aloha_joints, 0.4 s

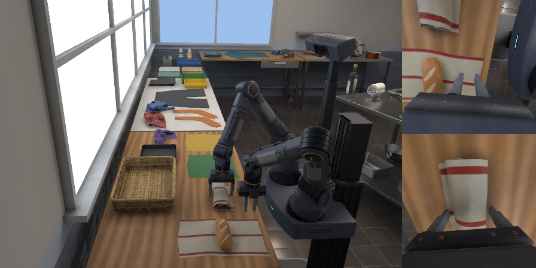R joints -21 42 3 111 -33 40 -37, 397 -56 23, 0 0 -100, 100 -3 0, 92. L joints 35 25 60 132 -49 56 -30, 307 155 86, 0 -1 -100, -100 0 0, 26. Torso joints 490. Base. Camera 613 1289 905, -8 -92 -39, -100 7 2
[0.609, 0.434, 1.042, 2.306, -0.860, 0.981, -0.519, 0.23, -0.366, 0.727, 0.051, 1.945, -0.572, 0.698, -0.651, 0.84, 0.490, 0.000, 0.000, 0.000]

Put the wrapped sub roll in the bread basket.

[0.609, 0.434, 1.042, 2.306, -0.860, 0.981, -0.519, 0.23, -0.365, 0.735, 0.049, 1.942, -0.573, 0.694, -0.650, 0.82, 0.490, 0.000, 0.000, 0.000]
